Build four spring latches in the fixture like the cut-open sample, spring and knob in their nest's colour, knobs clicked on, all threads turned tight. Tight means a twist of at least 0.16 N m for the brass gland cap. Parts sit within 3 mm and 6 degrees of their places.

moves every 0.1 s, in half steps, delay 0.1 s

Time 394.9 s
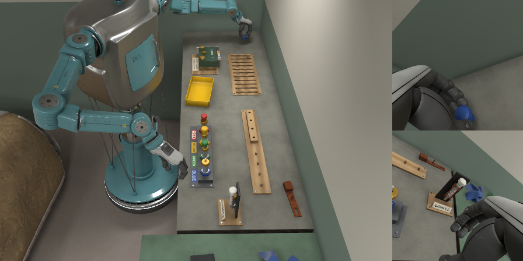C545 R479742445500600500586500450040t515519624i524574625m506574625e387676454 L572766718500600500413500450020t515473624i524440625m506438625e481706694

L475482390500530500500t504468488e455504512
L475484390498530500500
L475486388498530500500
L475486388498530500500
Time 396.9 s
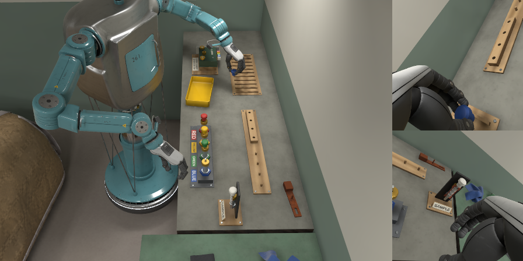C545 R479742446500600500586500450040t515519624i524574625m506574625e387676454 L546749604500600500415500553019t515473624i524440626m507438625e493711684

L475484390500530500500
L477484389500530500500
L477484389498530500500
L475484390498530500500
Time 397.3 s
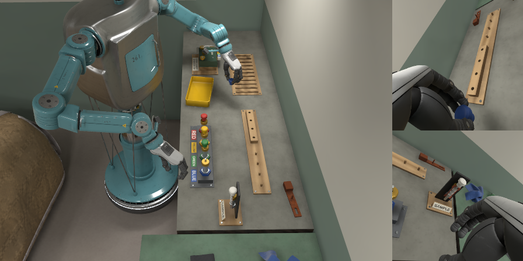C545 R479742445500600500586500450040t515519624i524574625m506574625e387676454 L540746581500600501429500570019t515473624i524440626m507438625e502719667

L473484390498530500500
L475484390500530500500
L475484390500530500500
L475484392498530500500
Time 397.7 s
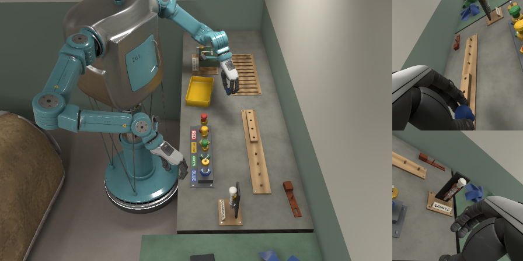C545 R479742445500600500586500450040t515519624i524574625m506574625e387676454 L535743558500600501446500584019t515473624i524440626m507438625e508722647

L476484396498530500500
L479486411498524500500
L485490433500518500500
L491496459500512500500
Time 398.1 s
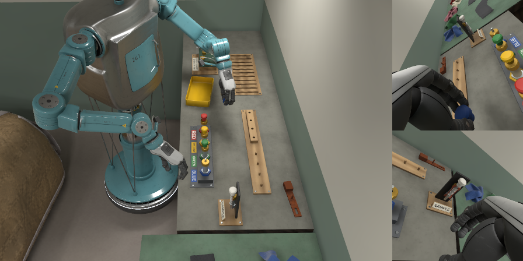C545 R479742445500600500586500450040t515519624i524574625m506574625e387676454 L531740538500600500463500593019t516473624i524440626m507438625e512720628

hold
hold
L500498502
hold
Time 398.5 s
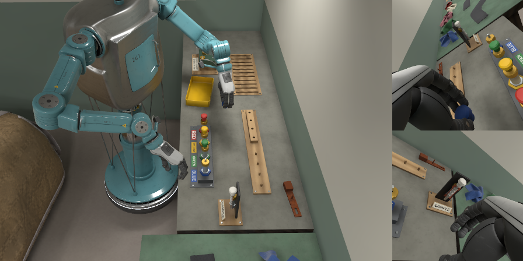C545 R479742446500600500586500450040t515519624i524574625m506574625e387676454 L530739535500600500466500594019t516473624i524440626m507438625e512719623

L500500500 B501499500
B505491500
B513479501
B520466502
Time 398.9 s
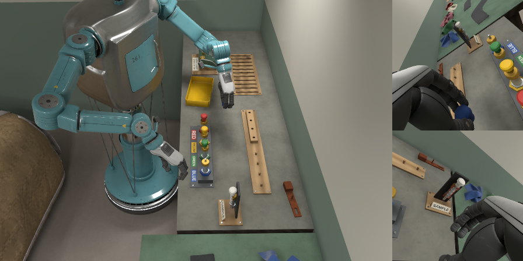C545 R479741444500600500586500450040t516519624i524574625m506574625e387676452 L530739533500600500466500594019t516473624i524440626m507438625e512719621

B524460502
Lt504469488 B523462502
B517472501
B508486501
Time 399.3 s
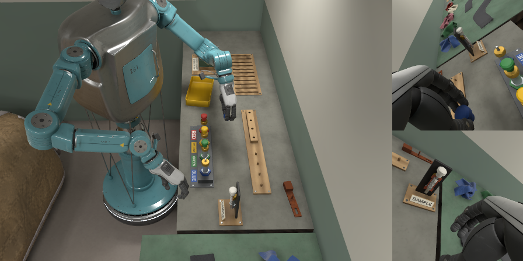C545 R480742424500600500587500450040t515519624i524574625m506574625e388676434 L530739513500600500466500594019t515473624i524440626m507438625e512719604

hold
hold
hold
hold
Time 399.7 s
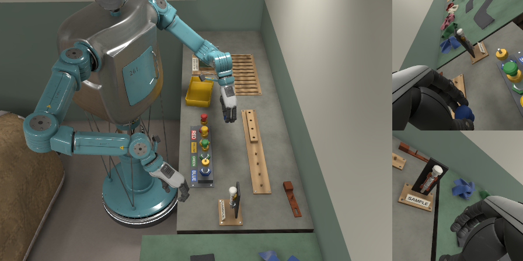C545 R481742423500600500587500450040t515519624i524574625m506574625e388676430 L530739512500600500465500594019t515473624i524440626m507438625e512719600

hold
hold
L491500487
L481502465
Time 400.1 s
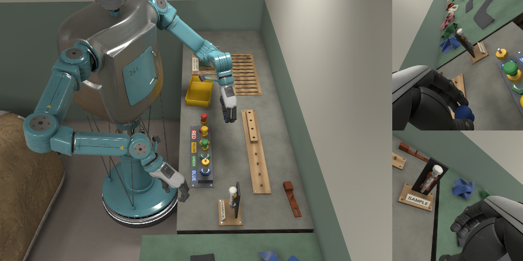C545 R480742423500600500587500450040t515519624i524574625m506574625e388676430 L530739512500600500465500594019t515473624i524440626m507438625e512719600

L470502444500498500500
L462504431
L456506421500498500500
L453504415500498500500
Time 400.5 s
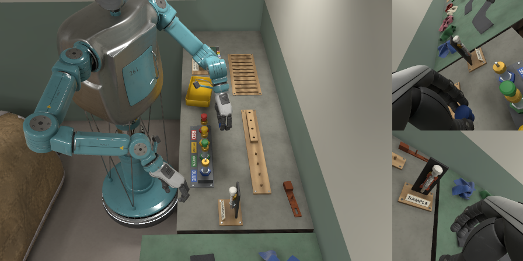C545 R480742422500600500587500450040t515519624i524574625m506574625e388676430 L524740500500600500464500593019t515473624i524440626m507438625e510719591

L451506414500496500500
L451508414
L454510419e481474437
L460514429498498500500e494464448
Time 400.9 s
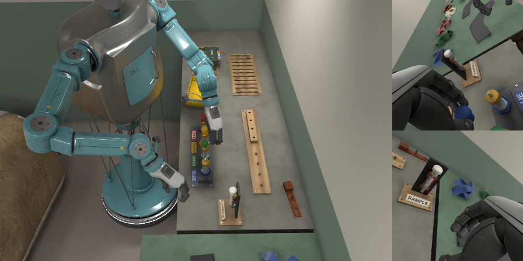C545 R480742422500600500587500450040t515519624i524574625m506574625e388676430 L514742482500600501463499593019t515473624i524440626m507438625e504717575

L472518448e499466464
L481518467498498500500e500476478
L491512485e501488490
hold
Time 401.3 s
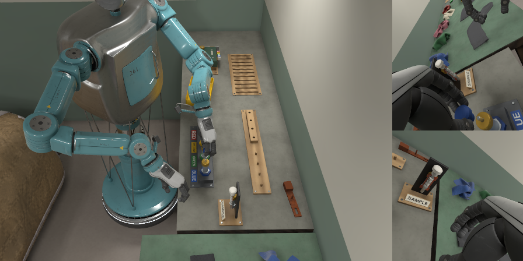C545 R480742422500600500587500450040t515519624i524574625m506574625e388676430 L508745472500600501461500592019t515473624i524440626m507438625e503710566

L500500500
hold
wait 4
L500500502
hold
